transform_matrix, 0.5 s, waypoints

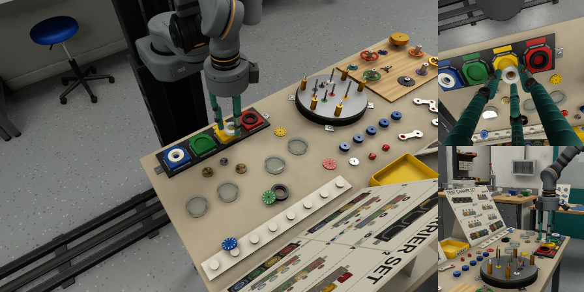R 439 -14 55, 0 1 -100, -50 86 1, 42. Base. Camera 906 -279 616, -58 27 -77, 51 86 -8
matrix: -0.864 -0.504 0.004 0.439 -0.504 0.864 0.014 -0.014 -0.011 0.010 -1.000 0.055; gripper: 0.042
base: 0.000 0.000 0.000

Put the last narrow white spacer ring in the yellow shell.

matrix: -0.864 -0.503 -0.008 0.425 -0.504 0.864 0.010 -0.022 0.002 0.013 -1.000 0.051; gripper: 0.039
base: 0.000 0.001 0.000
